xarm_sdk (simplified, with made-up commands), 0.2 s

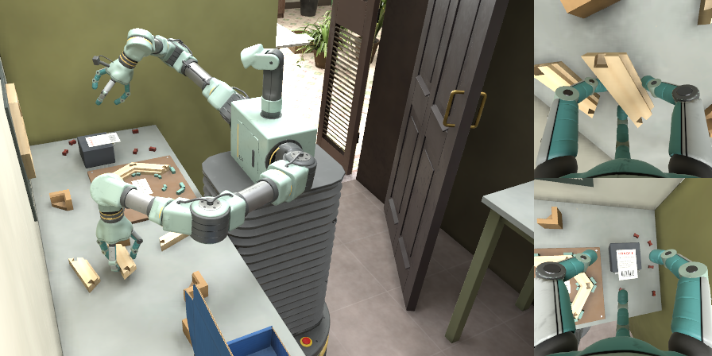R 460 -413 279, 53 -25 -81, -49 -87 -6, 83, tips 0 -49 147, 43 25 146, -43 24 146. L 566 163 48, 0 0 -100, -99 -10 0, 49, tips 0 37 147, 25 -16 145, -25 -16 145. Base. Camera 703 1248 1013, -40 -74 -55, -89 45 5
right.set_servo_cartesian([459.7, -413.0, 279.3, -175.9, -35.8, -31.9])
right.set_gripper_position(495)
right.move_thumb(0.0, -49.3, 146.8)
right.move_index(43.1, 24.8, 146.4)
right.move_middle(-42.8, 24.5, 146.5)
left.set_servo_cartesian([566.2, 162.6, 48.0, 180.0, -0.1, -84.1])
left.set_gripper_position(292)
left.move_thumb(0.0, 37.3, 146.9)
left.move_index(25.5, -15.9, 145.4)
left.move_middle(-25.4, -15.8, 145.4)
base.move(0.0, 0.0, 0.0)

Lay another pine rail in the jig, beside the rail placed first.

right.set_gripper_position(496)
right.move_index(43.1, 24.3, 147.2)
right.move_middle(-42.4, 24.4, 146.4)
left.set_servo_cartesian([564.7, 159.2, 56.8, 180.2, 0.0, -83.9])
left.set_gripper_position(204)
left.move_thumb(0.0, 26.4, 143.9)
left.move_index(24.0, -8.9, 144.0)
left.move_middle(-22.1, -7.8, 143.4)
base.move(0.1, 0.0, 0.0)
